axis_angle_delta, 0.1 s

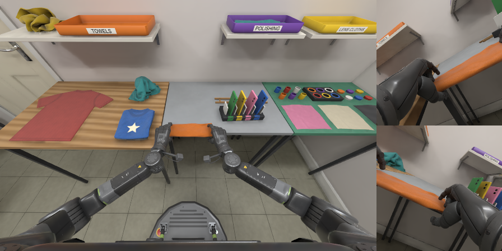R 519 -116 -10, 68 27 -68, 71 -1 70, 35, tips 15 12 124, 15 82 126, 6 43 74, -10 41 66, -21 39 60. L 521 95 0, 70 -15 -70, -71 0 -71, 35, tips 15 -12 124, 15 -81 125, 7 -44 74, -10 -41 66, -21 -39 59. Base. Head 0 47. Camera 104 0 564, 63 0 -78, 0 -100 0

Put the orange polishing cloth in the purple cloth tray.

right position: 0.0 0.0 0.3; gripper: 3.5; thumb: 0.0 0.0 0.0; index: 0.0 0.0 0.0; middle: 0.0 0.0 0.0; ring: 0.0 0.0 0.0; little: 0.0 0.0 0.0
left position: 0.1 0.0 0.0; gripper: 3.5; thumb: 0.0 0.0 0.0; index: 0.0 0.0 0.0; middle: 0.0 0.0 0.0; ring: 0.0 0.0 0.0; little: 0.1 0.0 0.0
base: 0.0 0.0 0.0
